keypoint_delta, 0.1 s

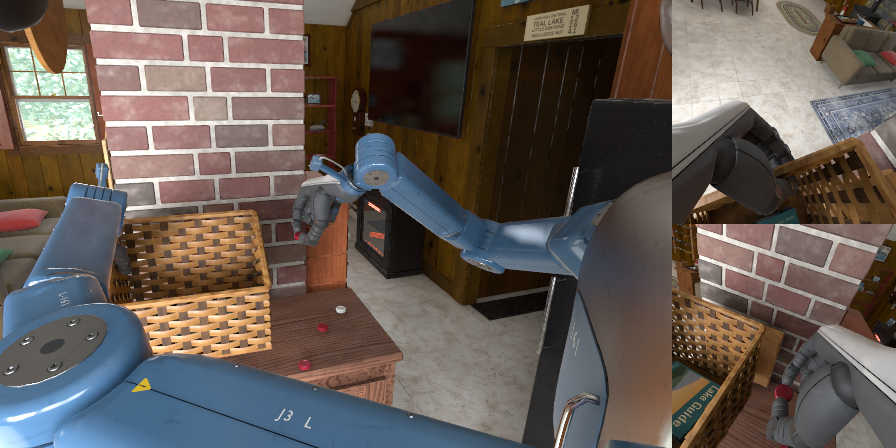R -79 340 901, -38 92 0, -37 -15 92, 11, tips 25 42 155, 25 87 157, 9 62 95, -14 59 85, -30 57 77. L -468 394 813, 14 66 73, 92 -36 15, 11, tips 21 -47 175, 30 -77 177, 6 -82 178, -18 -83 173, -39 -79 155. Camera 617, 1 32 95, 100 -2 0

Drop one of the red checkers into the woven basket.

R454473485495499513501501492t500504499i501496499m500500500r500501499l500500500 L498499498494500500514494503t505473490i499515493m500511495r501509497l501503499
